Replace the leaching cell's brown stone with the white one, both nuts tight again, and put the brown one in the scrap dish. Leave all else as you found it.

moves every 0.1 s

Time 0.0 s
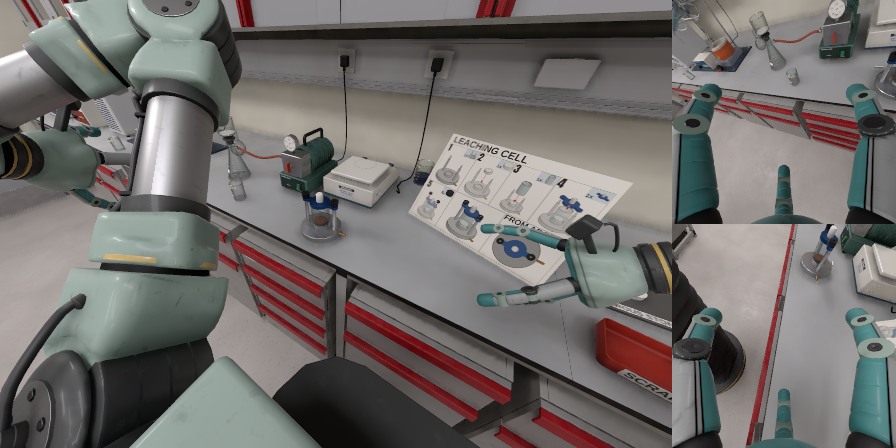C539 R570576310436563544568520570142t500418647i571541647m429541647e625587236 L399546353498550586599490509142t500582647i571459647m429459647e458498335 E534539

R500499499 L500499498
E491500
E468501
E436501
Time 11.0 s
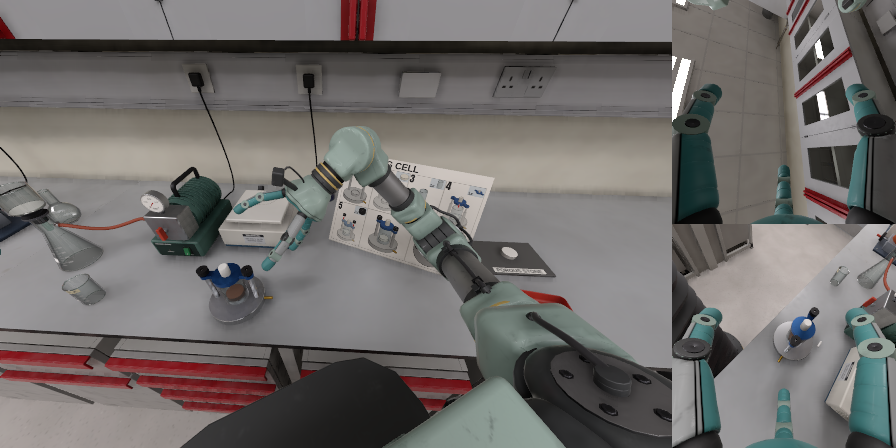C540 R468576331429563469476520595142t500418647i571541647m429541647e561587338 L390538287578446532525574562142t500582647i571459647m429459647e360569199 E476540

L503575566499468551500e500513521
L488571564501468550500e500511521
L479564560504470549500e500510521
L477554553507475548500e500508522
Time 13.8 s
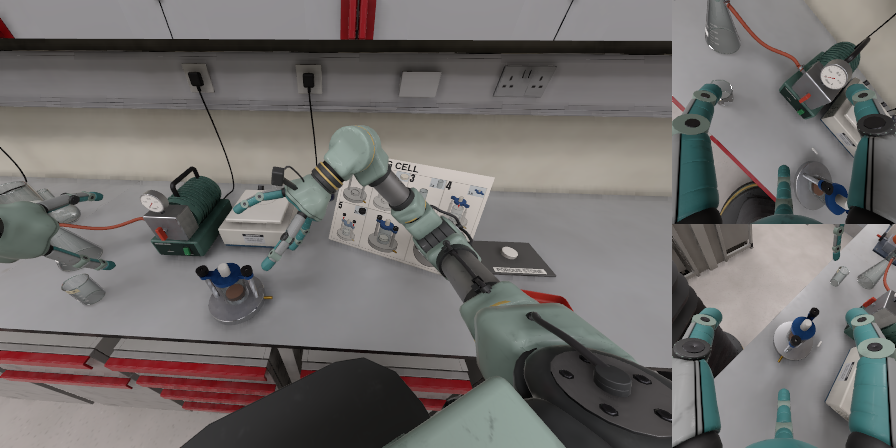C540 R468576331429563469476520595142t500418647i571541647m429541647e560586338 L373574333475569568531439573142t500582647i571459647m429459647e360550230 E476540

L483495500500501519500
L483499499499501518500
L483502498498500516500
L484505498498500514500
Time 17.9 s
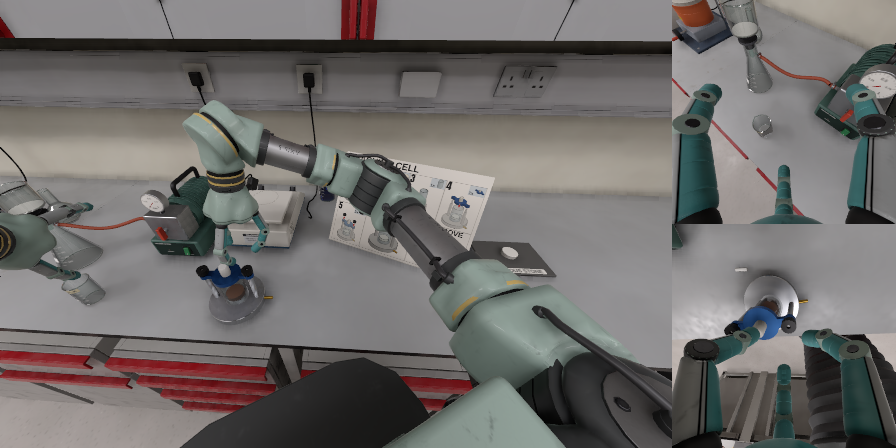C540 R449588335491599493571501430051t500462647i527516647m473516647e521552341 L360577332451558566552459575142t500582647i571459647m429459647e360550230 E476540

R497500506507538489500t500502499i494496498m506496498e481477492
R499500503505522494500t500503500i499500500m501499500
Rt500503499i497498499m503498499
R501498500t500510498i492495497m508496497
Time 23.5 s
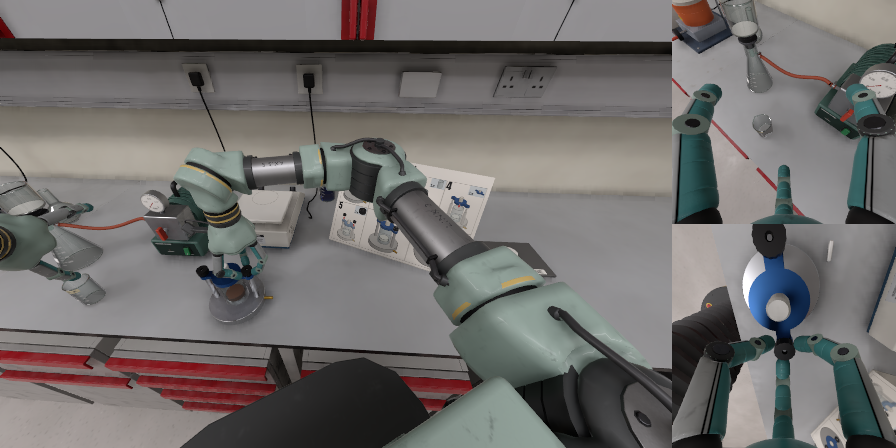C540 R449602334500600500568500573026t500479645i518512646m481509646e520545340 L360577332451558566552459575142t500582647i571459647m429459647e360550229 E476540

R502498499500580500500
R502498499500580500500t500499500i502501500m498502500
R502499499500580500500t500497501i503501501m498502501
R501500499500580500500t500497501i503500501m498503501e495521500
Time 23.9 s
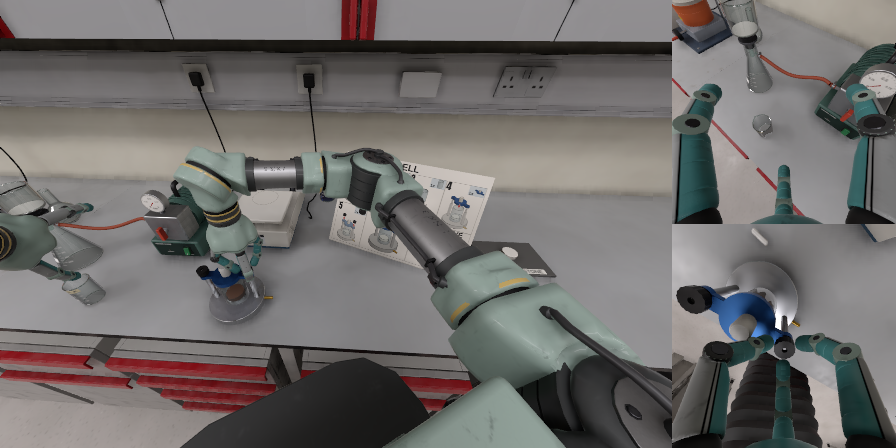C540 R450602334500600500600500493030t500478645i519513645m480511645e520550340 L360577332451558566552459575142t500582647i571459647m429459647e360550229 E476540

R501501499500580500500t500497501i503500501m498502501
R501502499500580500500
R502502500500580500500t500504501i497498501m503498501
R502501499500580500500t500504500m504498500e495523497
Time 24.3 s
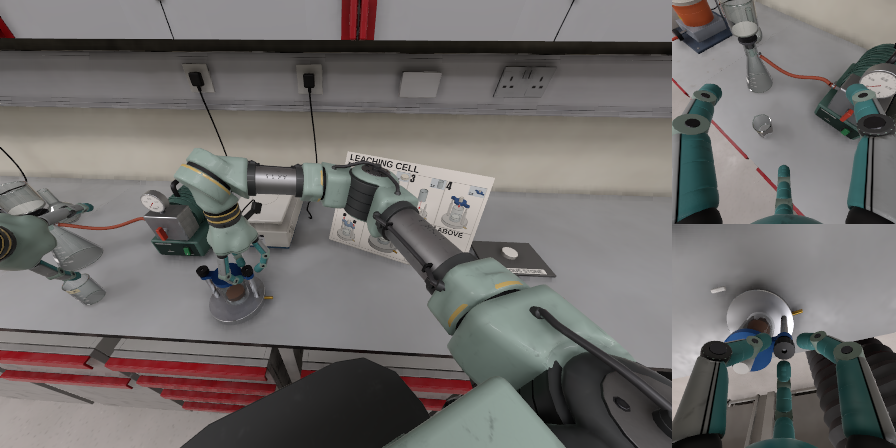C540 R449603334500600500557500418033t500476646i521513647m478512647e519556340 L360577332451558566552459575142t500582647i571459647m429459647e360550229 E476540

R502500499500567500500t500505500
R502500499500543500500t500502499i498498499
Rt500505498i493496496m507496497
R502499499501507500500t500510496i488493494m512493494
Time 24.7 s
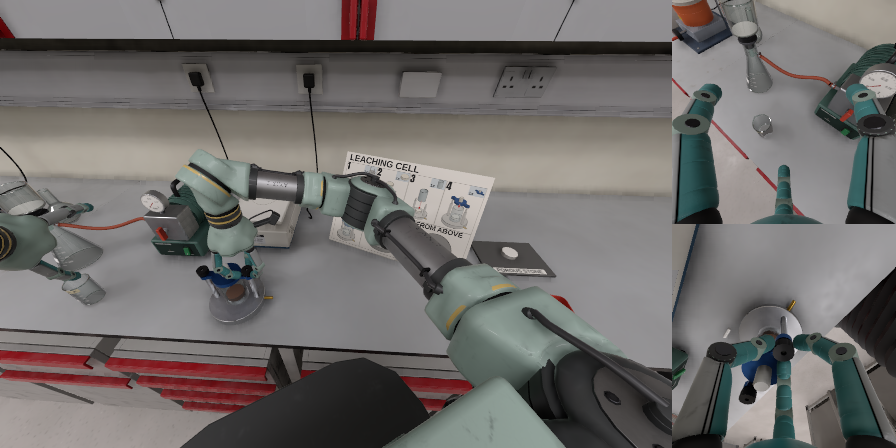C540 R450604334500600500502500400024t500480646i517510646m483510646e518561339 L360577332451558566552459575142t500582647i571459647m429459647e360550229 E476540

Rt500511496i487493494m513493494
R501498499
Rt500510496
R501498499500496500500i488493494m512493494
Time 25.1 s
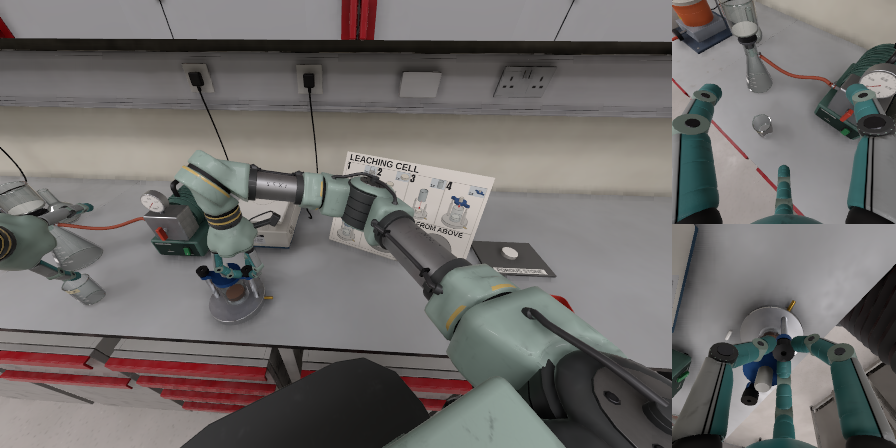C540 R450604334500600500500500400020t500481646i515509645m485509645e518561339 L360577332451558566552459575142t500582647i571459647m429459647e360550229 E476540

R501498499500475500500t500510495e500488501
R501498499500451500500i488492493m512493493
R502498499500432500500t500511495i487492493
R502498499500424500500m513493493
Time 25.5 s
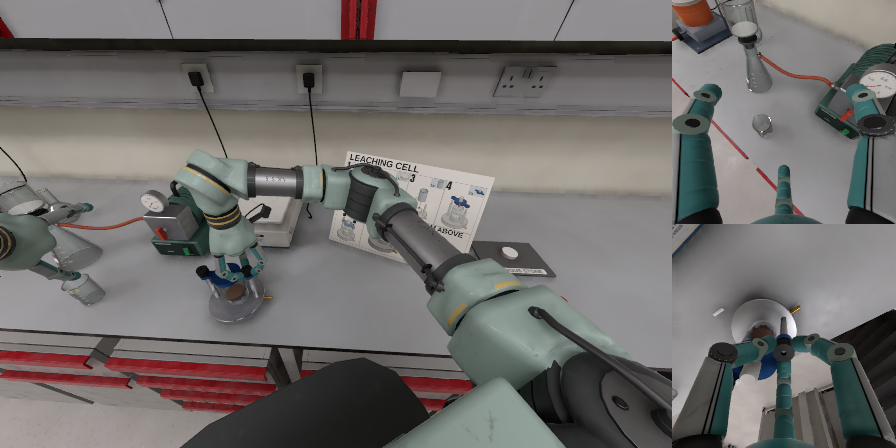C540 R449603334500600500550500413020t500482646i516509645m485509645e519557340 L360577332451558566552459575142t500582647i571459647m429459647e360550229 E476540

R501498499500421500500
R501498499500420500500e501481500
R501498499500420500500
R501498499500420500500
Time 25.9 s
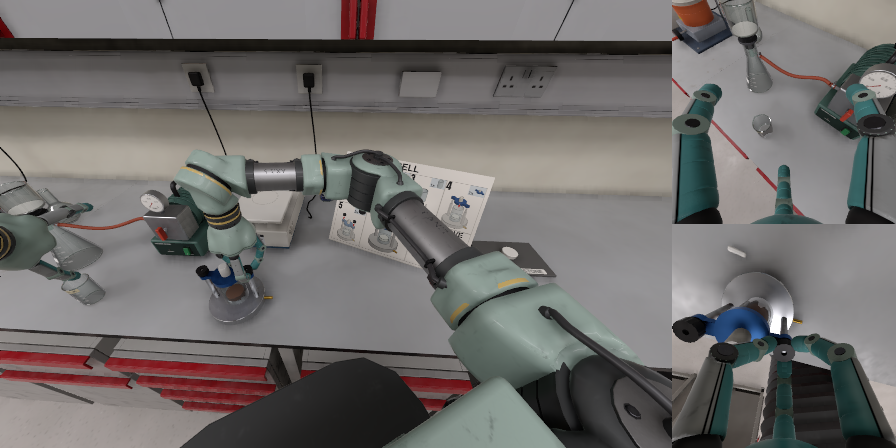C540 R449603334500600501599500484020t500482646i516509646m485509645e519550340 L360576332451558566552459575142t500582647i571459647m429459647e360550229 E476540

R501498499500420500500e500485499
R501498499500420500500
R501498499500420500500
R501498499500420500500
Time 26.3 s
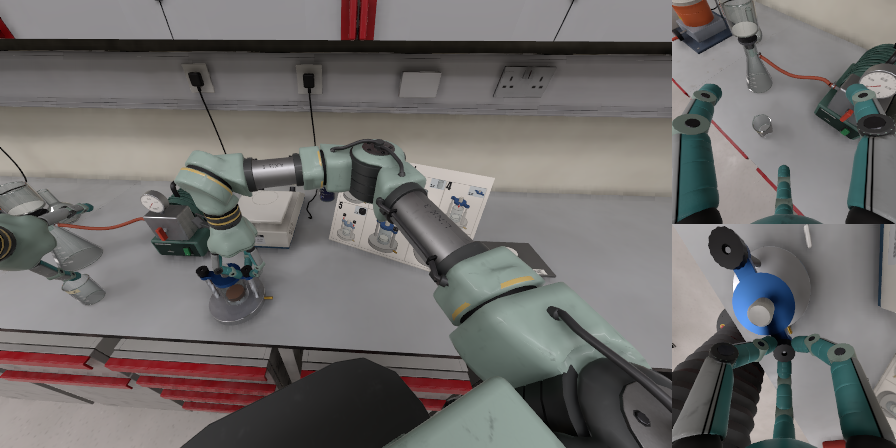C540 R449604334500600501575500567020t500482646i516509646m485509645e520544340 L360577332451558566552459575142t500582647i571459647m429459647e360550229 E476540

R501498499500420500500
R501498499500428500500t500508496i490493494m509493495e499490498
R501497499500469500500t500503499i497497499m504498499
R501496499500517500500t500499500i501500500m500501500
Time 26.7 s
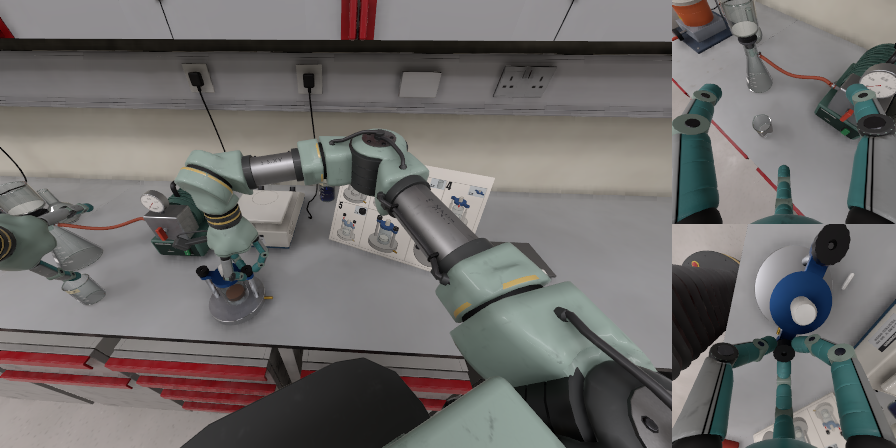C540 R449603334500600500520500598021t500482646i516510646m484510646e520540339 L360577332451558566552459575142t500582647i571459647m429459647e360550229 E476540

R502495499500555500500t500498500i502501500m499501500
R502495499500573500500t500497500i503502500m498501500
R502496499500578500500t500496500i503502500m497501499e497516501
R502497499500580500500i503502500
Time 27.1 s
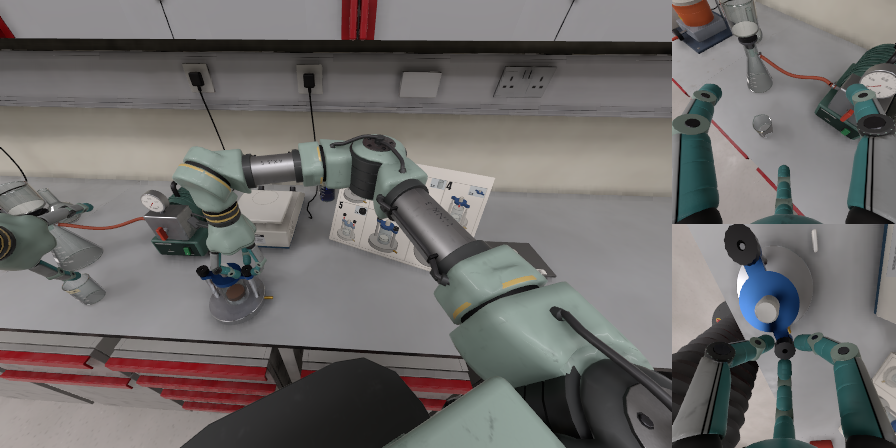C540 R449602334500600500582500557028t500478646i519511646m482512646e520542340 L360577332451558566552459575142t500582647i571459647m429459647e360550229 E476540

R502499499500580501500t500497500m497501500
R502499500500580501500t500497501i502501501m497501501
R502500500500580501500
R501500499500580500500i502501501e496521500 Le500501501
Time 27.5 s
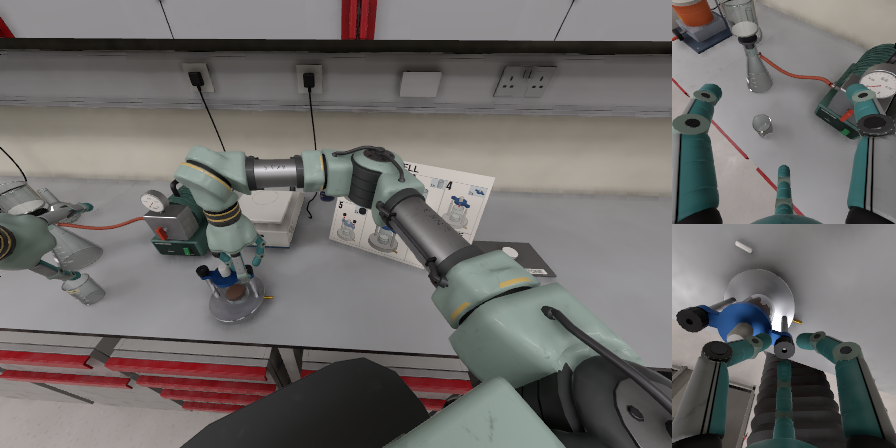C540 R450602334500600500596500471034t500475647i521513647m479513646e520548340 L360576332451558566552459575142t500582647i571459647m429459647e360550229 E476540

R501501499500580500500t500499500i501500500
R501502499500580500500t500504500i496497500m503498500
R501502499500580500500t500505500i495497500m504498500
R502502499500576500500t500505500m504498500e494523497
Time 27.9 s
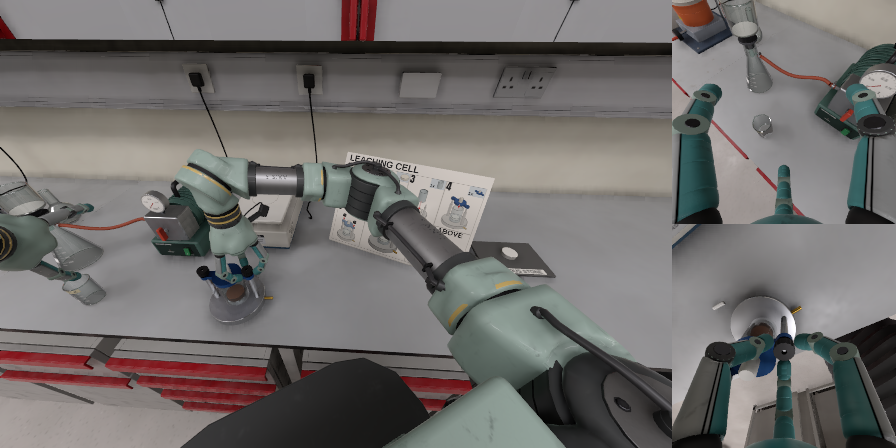C540 R449603334500600500538500407027t500478647i519511647m481511646e519555340 L360577332451558566552459575142t500582647i571459647m429459647e360551229 E476540

R502500499500556500500t500504500i496498500m504498500
R502499499500528500500t500504499i495497498m504497499
R502499499500488500500t500509496i489493494m510494495
R502499499500454500500i488493493m510494494
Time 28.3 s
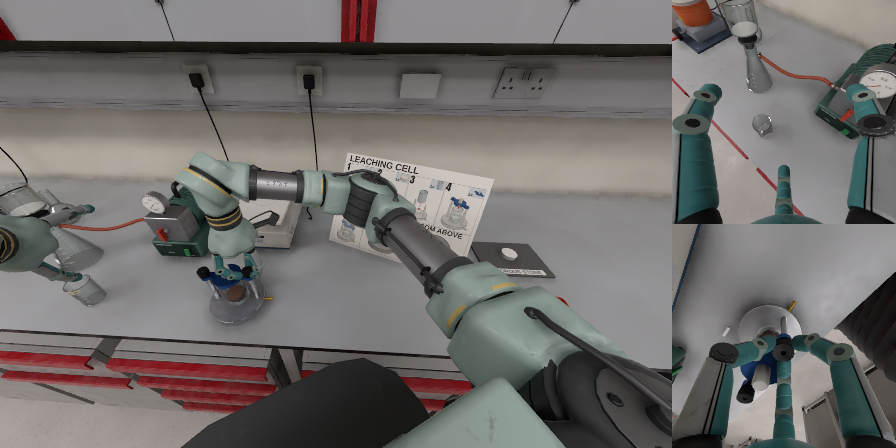C540 R450604334500600500513500401020t500481646i516509646m484509646e518560340 L360578332451558566552459575142t500582647i571459647m429459647e360551229 E476540

R502498499500432500500t500509496i489494494m509495495
R501498499500423500500i490494495
R501498499500421500500t500509496i489492494m511495495e500482500
R501498499500421500500t500511495i487491493m513494494
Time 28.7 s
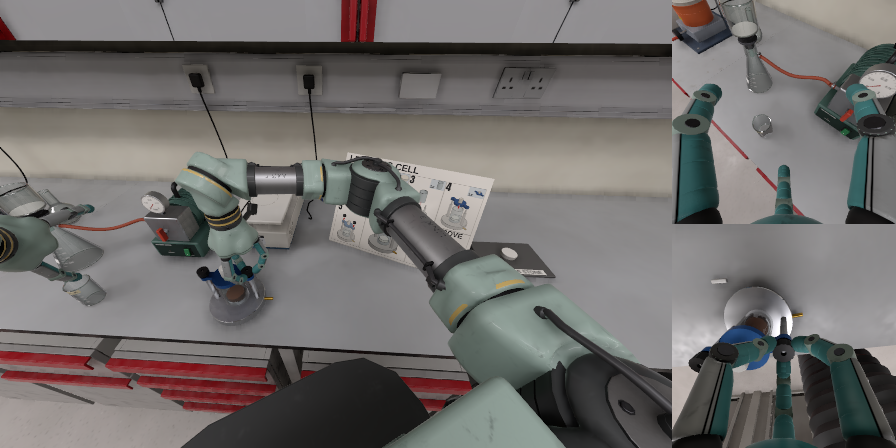C540 R450604334500600500582500443020t500482646i515509646m485508645e519553340 L360577332451558566552459575142t500582647i571459647m429459647e360550229 E476540

R501498499500420500500t500512495i486490492m514494493
R501497499500420500500
R501498499500420500500e501485499
R501498499500420500500i485490492m513493493
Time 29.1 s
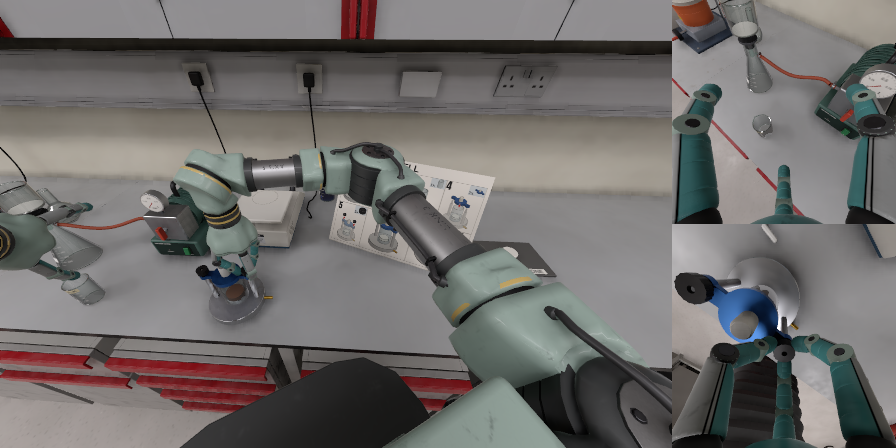C540 R450603334500600500596499528019t500483646i515509646m485509645e520546340 L360576332451558566552459575142t500582647i571459647m429459647e360550229 E476540

R502498499500420500500
R502498499500420500500
R501498499499420500500
R501498499499428500500t500508496i489492494m511494495
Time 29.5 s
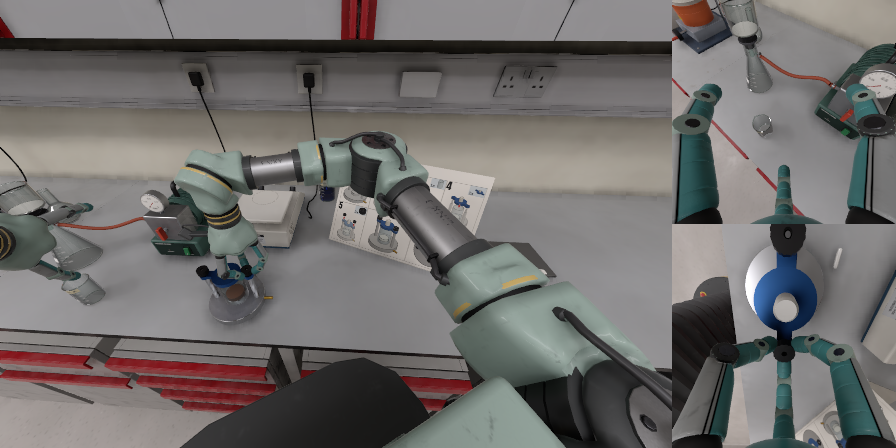C540 R450603334500600500539500592019t500483646i515510646m485509645e520541339 L360577332451558566552459575142t500582647i571459647m429459647e360550229 E476540

R501497499500469500500t500503499i496497499m504498499e499497499
R502496499500517500500t500499500i501500500m500501500
R501495499500555500500t500498500i502501500m499501500
R502495499500573500500t500497499i503501499m498501499
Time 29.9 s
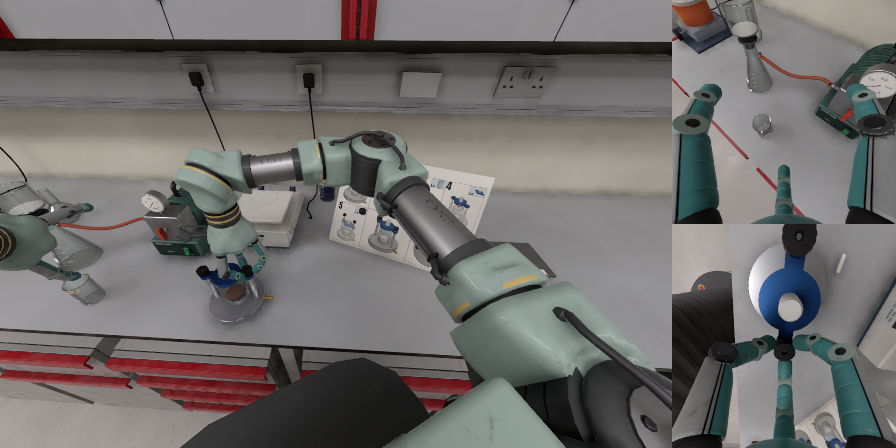C540 R449603334500600500551500586024t500480646i517511647m483511646e520541339 L360577332451558566552459575142t500582647i571459647m429459647e360550229 E476540

R501496499500579501500t500496499i503502499m497501499e499517502
R502497499500580501500t500495500i504502500m495502500
R502498499500580500500t500496501
R502499500500580500500t500497501i503501501m497501501
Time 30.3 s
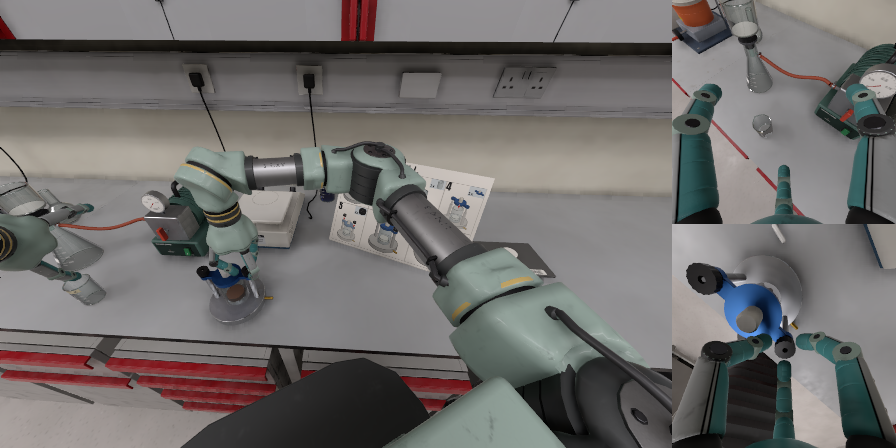C540 R450602334500600500599500515033t500475646i521512646m479513646e520546340 L360577332451558566552459575142t500582647i571459647m429459647e360551229 E476540

R502500500500580500500
R501501499500580500500e497522500
R502501499500580500500
R501502499500580500500t500504500i496498500m503498500
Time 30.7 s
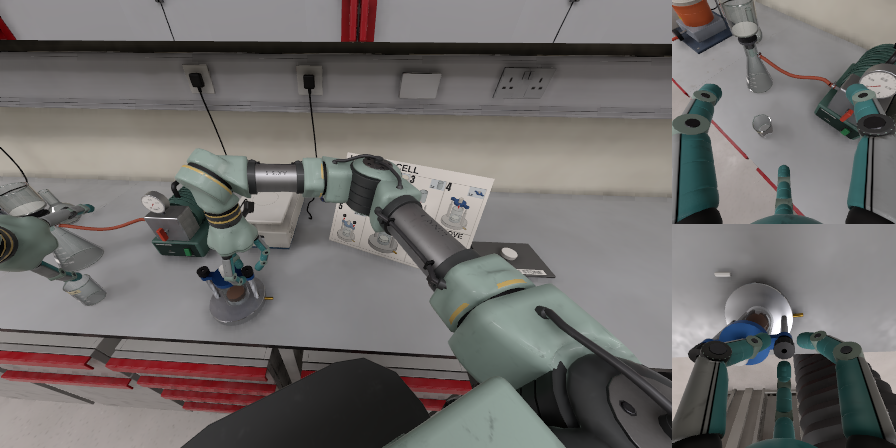C540 R450603334500600500574500433035t500474646i522513647m478513646e520552340 L360577332451558566552459575142t500582647i571459647m429459647e360551229 E476540

R502502499500580500500i495497500m504498500
R501501499500576500500t500505500m504498500
R501500499500555500500t500504500i496498500m504498500e496515498
R501499499500531500500t500502499i496498498m503498499
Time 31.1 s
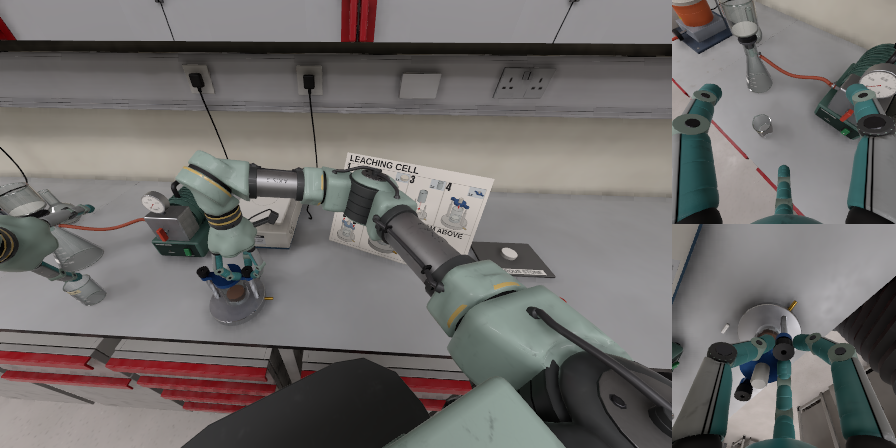C540 R449604334500600500507500400025t500480647i518510647m482510647e519558340 L360577332451558566552459575142t500582647i571459647m429459647e360550229 E476540

Rt500506497i491495495m508495496
Rt500509496i488493493m511494494
Rt500507497i491495496m508495496
Rt500508497i490494495m508495496
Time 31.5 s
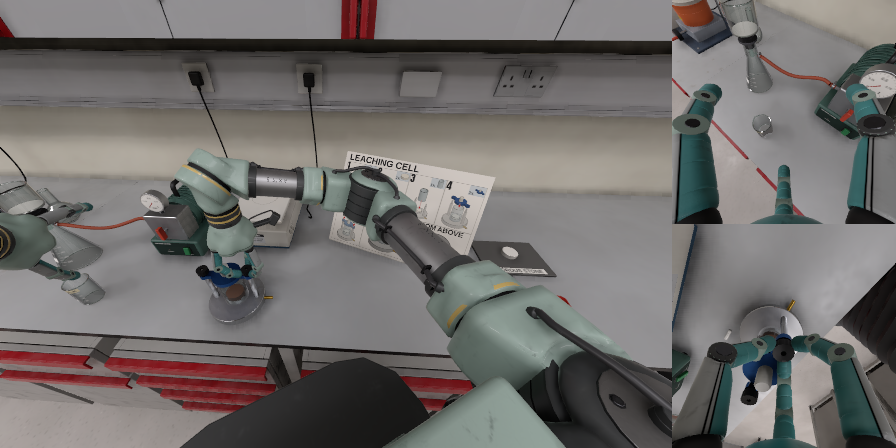C540 R450603334500600500501500400021t500481646i516509646m485509645e519558340 L360576332451558566552459575142t500582647i571459647m429459647e360550229 E476540

R502498499500487500500
R502498499500463500500
R502497499500441500500e501485501
R501498499500427500500
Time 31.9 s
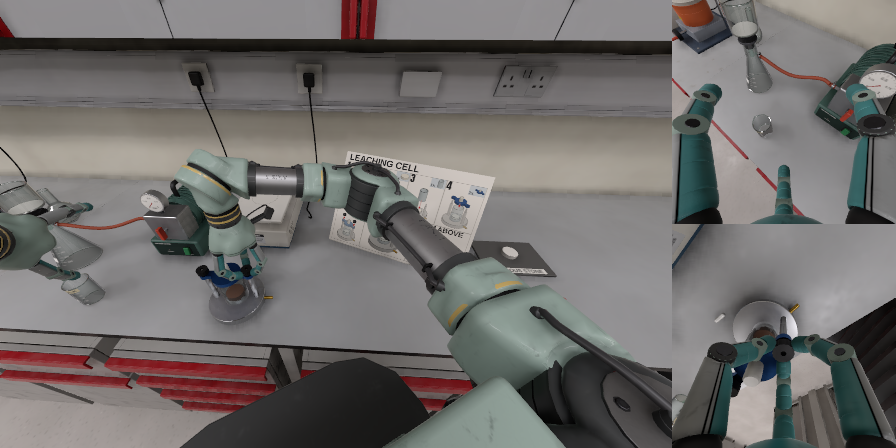C540 R450603334500600500540500409021t500481646i515510646m484509645e519556340 L360576332451558566552459575142t500582647i571459647m429459647e360550229 E476540

R501497499500422500500t500509496i490493495m509495495
R501497499500420500500t500510496i489491494m511494495e501483500
R501498499500420501500t500511495i487490493m513493494
R501498499500420501500t500511495i486489492m513493493
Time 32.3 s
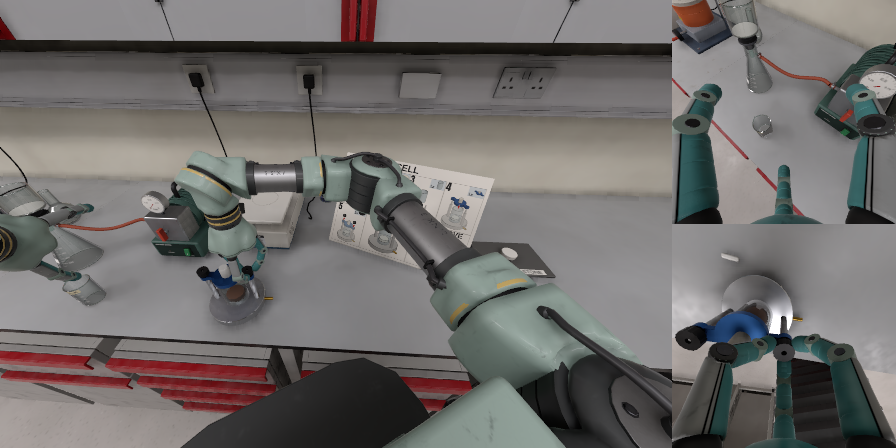C540 R450605334500600500596500473020t500482646i516510646m485509645e519551340 L360577332451558566552459575142t500582647i571459647m429459647e360551229 E476540

R501498499500420501500
R501498499500420500500
R501497499500420500500e500486498
R501498499500420500500
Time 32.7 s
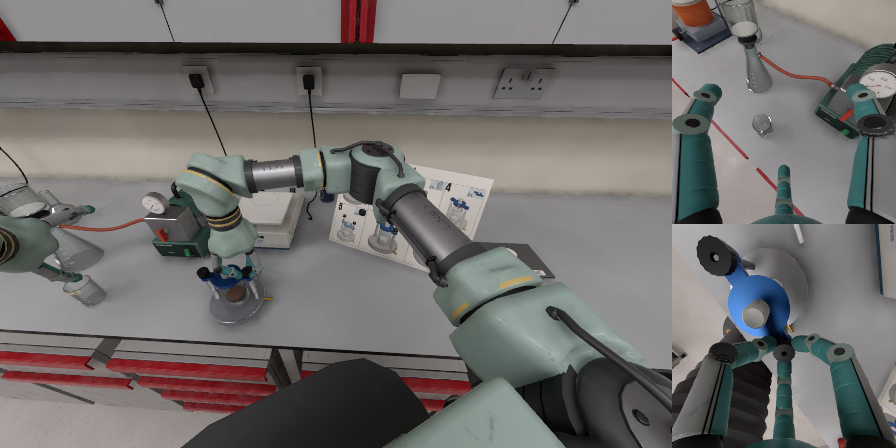C540 R449604334500600500581500558020t500482646i516509646m485509645e520545340 L360578332451558566552459575142t500582647i571459647m429459647e360551229 E476540

R501498499500420500500
R501497499500420500500
R501497499500446500500t500505498i493495497m507496497
R501496498500494500500t500501500i500501500m501500500
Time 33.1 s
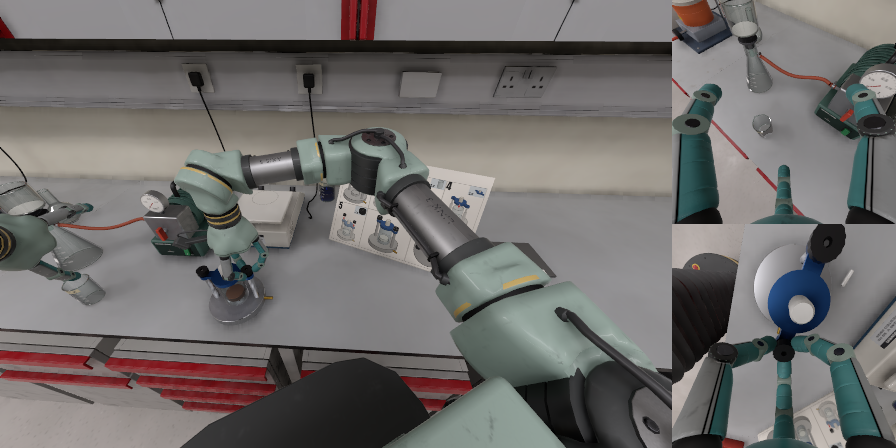C540 R450603334500600500518500598021t500481646i516509646m484510646e520540339 L360577332451558566552459575142t500582647i571459647m429459647e360550229 E476540

R501495498500539501500t500499500i501501500m499501500
R501495499500566501500t500497500i503501500m498501500e500514502
R502496499500576500500t500496500i503501500m497501499
R502497499500579500500t500496500i503502500
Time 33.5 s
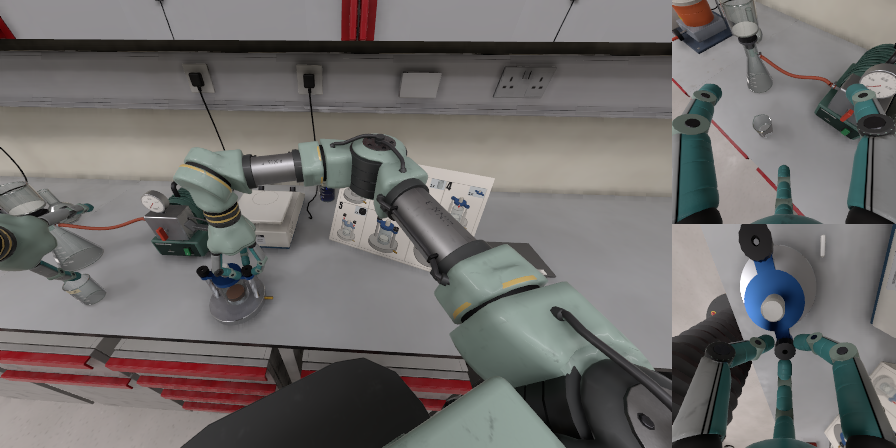C540 R449602334500600500576500565027t500478646i519511646m482512646e520542340 L360577332451558566552459575142t500582647i571459647m429459647e360551229 E476540

R502498499500580500500i503502500
R502499499500580500500t500498500m497501501
R502499500500580501500t500498501i502501500e498520501
R502500500500580501500
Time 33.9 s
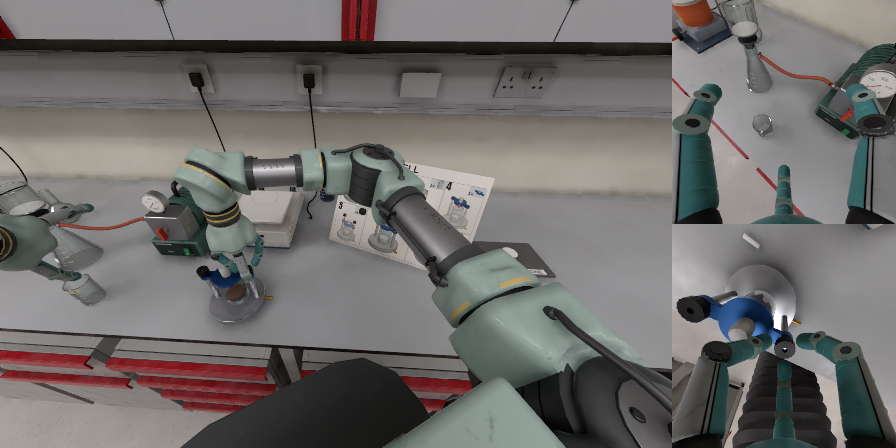C540 R450602334500600500598500482033t500475646i521513647m479513646e520547340 L360577332451558566552459575142t500582647i571459647m429459647e360550229 E476540

R502501500500581500500m498500500
R501502499500580500500t500499500
R501502499500580500500t500505500i496498500m504498500e494522498 Le500501501
R501501499500580500500m504498500
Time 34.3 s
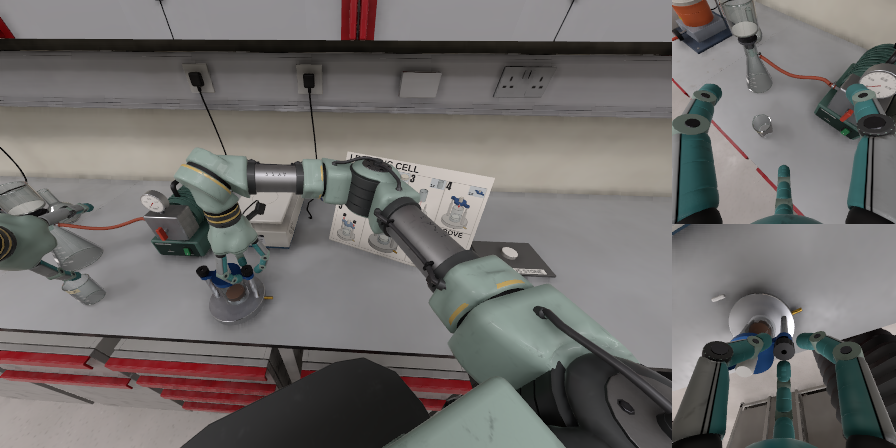C540 R449603334500600500548500412031t500477647i520512647m479512646e519553340 L360577332451558566552459575142t500582647i571459647m429459647e360550229 E476540

R502500499500567500500t500505500i496497500
R502499499500543500500t500503500i496498500m504498500
R502499499500507500500t500504498i496497498m504498498
R502499499500470500500t500508496i490494495m509495495
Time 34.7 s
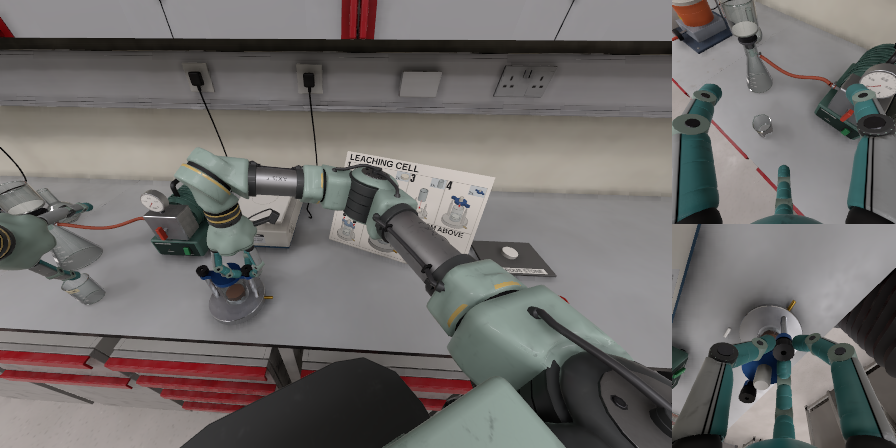C540 R450603334500600500508500400022t500481646i517510646m484509646e519557340 L360576332451558566552459575142t500582647i571459647m429459647e360550229 E476540

R501499499500442500500t500512495i487492493m512493494e499488500
R501498499500427500500
R501498499500422500500m512494495
R501498499500420500500t500512495i487491493m513493494
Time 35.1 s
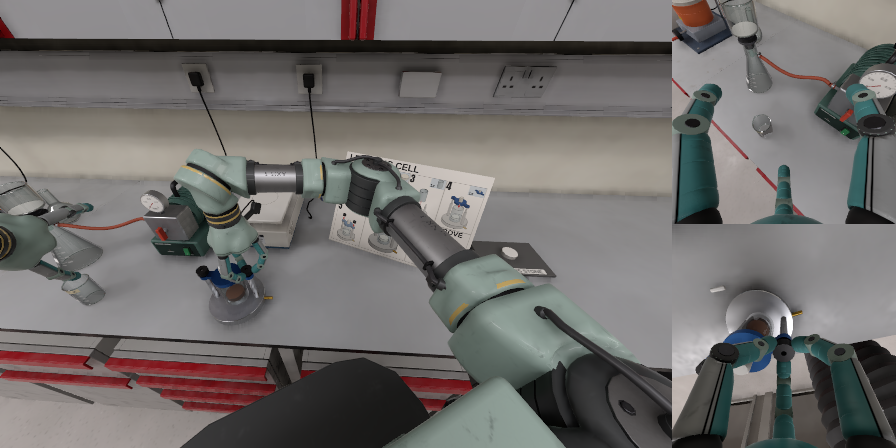C540 R449603334500600500575500434020t500482646i515510646m485509645e519553340 L360577332451558566552459575142t500582647i571459647m429459647e360550229 E476540

R501498499500420500500m513493493
R501498499500420500500e501484499
R502498499500420501500
R502498499500420501500
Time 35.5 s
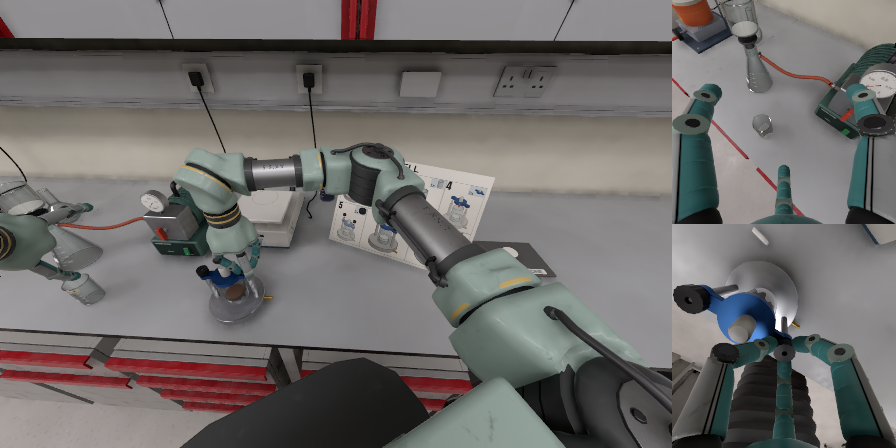C540 R449603334500600500598500517019t500483646i515510646m485509645e520546340 L360577332451558566552459575142t500582647i571459647m429459647e360550229 E476540

R502498499500420500500
R501498499500420500500
R501498499500420500500e499489498
R501498499500420500500
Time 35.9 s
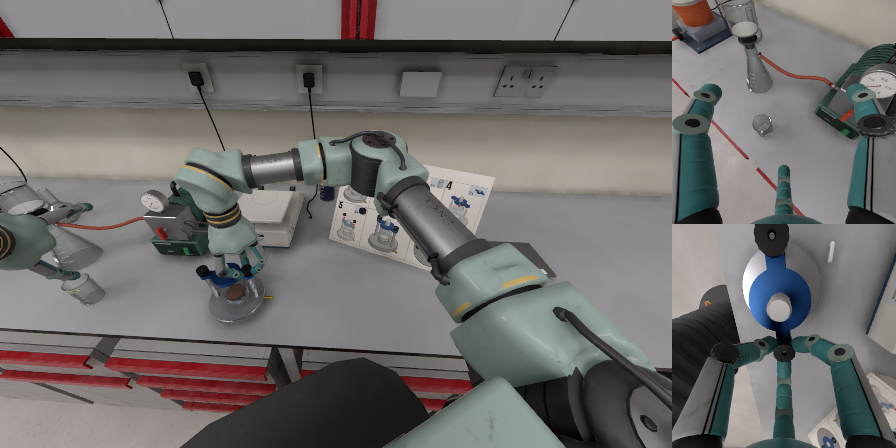C540 R450603334500600500548500587019t500483646i515510646m485509645e520541339 L360576332451558566552459575142t500582647i571459647m429459647e360550229 E476540

R501498499500446500500t500505498i493495497m507496497
R501497499500494500500t500499500i500499500m501500500
R501496499500539500500t500498500i502500500m499501500
R502495499500566500500t500497500i503501500m498501500
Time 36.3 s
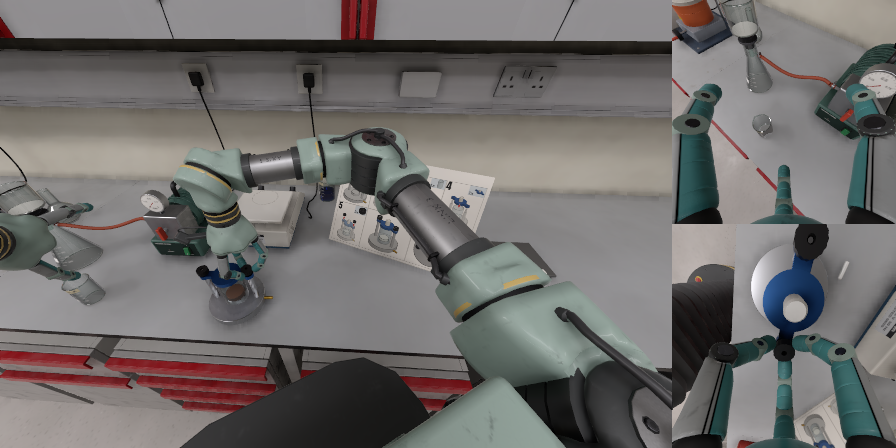C540 R449602334500600500542500591024t500480646i517510646m483511646e520540339 L360577332451558566552459575142t500582647i571459647m429459647e360550229 E476540

R502496499500576500500t500497499i503502499m497501499
R502496499500579501500t500495500i504503500m496501500e499517502
R502498499500580501500t500495500
R502498499500580500500m497501501
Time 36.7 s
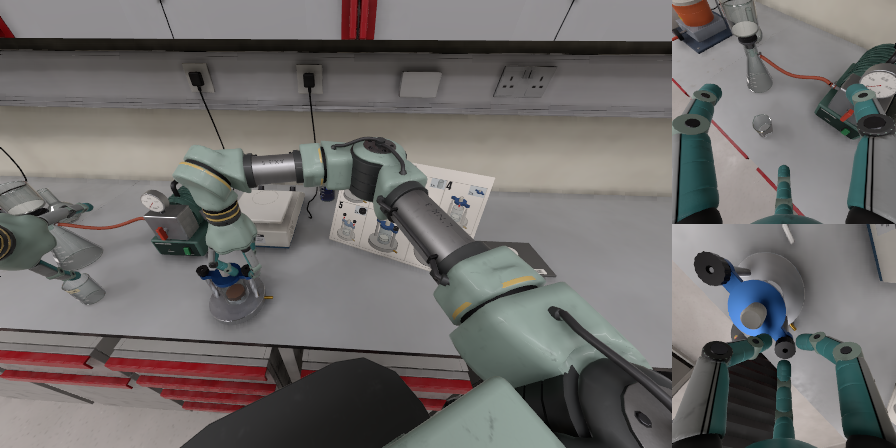C540 R450602334500600500596500526033t500475646i521513646m479512646e520544340 L360576332451558566552459575142t500582647i571459647m429459647e360550230 E476540

R502500500500580500500
R501500500500580500500i501500500
R501501499500580500500m499501500e497521500
R501501499500580500500
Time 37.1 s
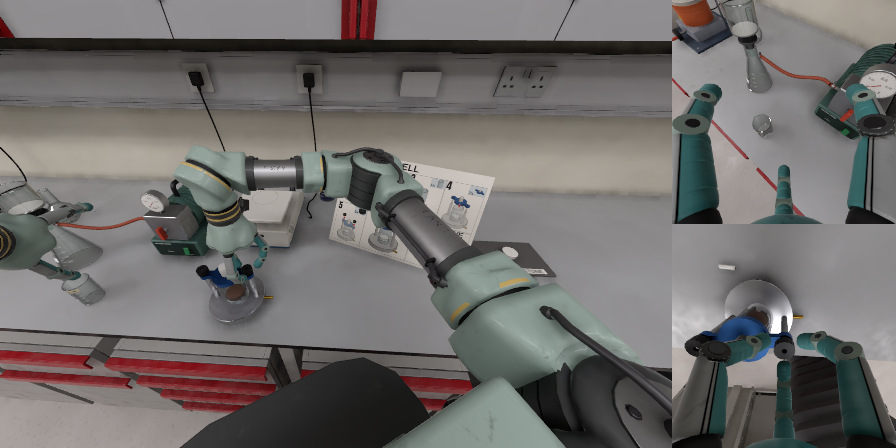C540 R449602334500600500581500441035t500474646i522513646m478513646e520549340 L360576332451558566552459575142t500582647i571459647m429459647e360550229 E476540

R502502499500580500500t500504500i497498500m504498500
R502501499500580500500m504498500e495524498
R502501499500567500500m504498500
R501500499500543500500t500504500i497498500m504498500
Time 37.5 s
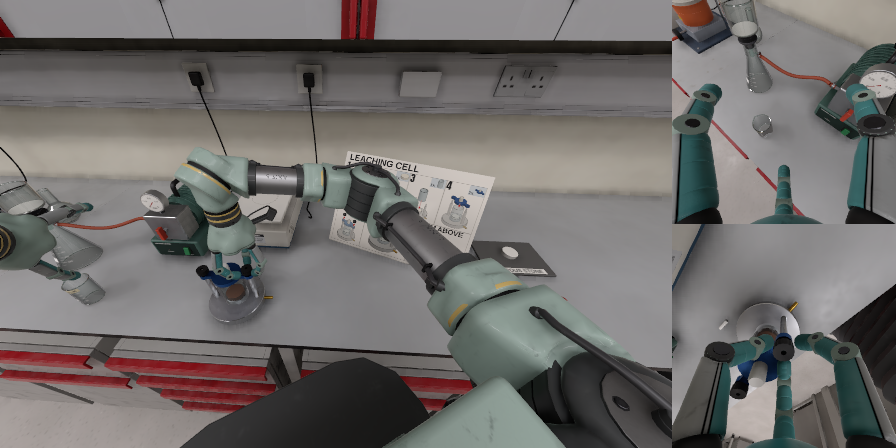C540 R450603334500600500511500401027t500478646i519511646m482511646e519556340 L360576332451558566552459575142t500582647i571459647m429459647e360550229 E476540

R501499499500521500500i497498500m503498500
Ri497498499m504498499
Rt500506497i492495496m509495495
R502499499t500511495i486492493m514492492
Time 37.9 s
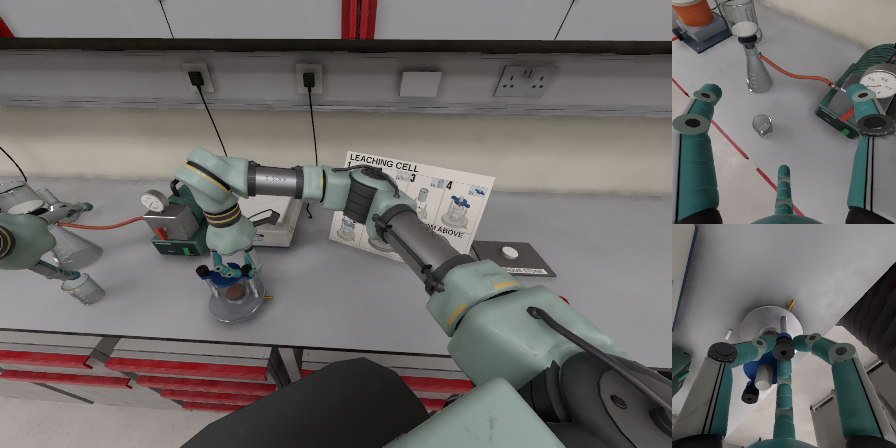C540 R449603334500600500500500400021t500481646i516509646m485509646e518557340 L360576332451558566552459575142t500582647i571459647m429459647e360550229 E476540

R502499499500496500500t500512494i486492492m514491492
R502498499500475500500t500511495m513492493
R502498499500451500500i487492493
R502498499500432500500i488492493
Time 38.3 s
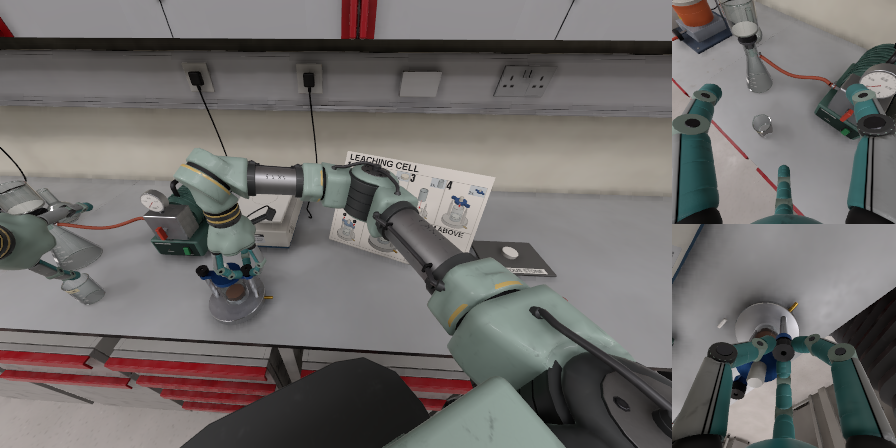C540 R450603334500600500531500405020t500481646i515509645m485508645e519556340 L360576332451558566552459575142t500582647i571459647m429459647e360550229 E476540

R502498499500424500500
R502498499500421500500e501484500
R501498499500420501500
R501498499500420501500
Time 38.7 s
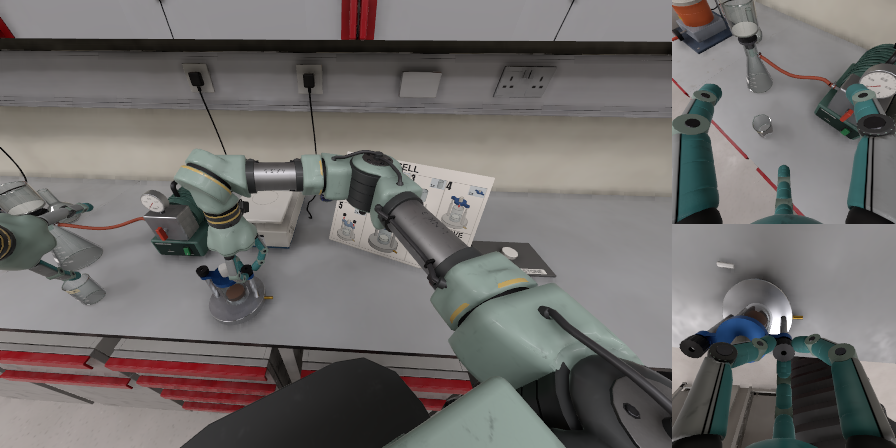C540 R450603334500600500593500462020t500481646i516510645m485508645e520550340 L360577332451558566552459575142t500582647i571459647m429459647e360550229 E476540

R501498499500420500500
R501498499500420500500
R501498499500420500500
R501498499500420500500e499487498
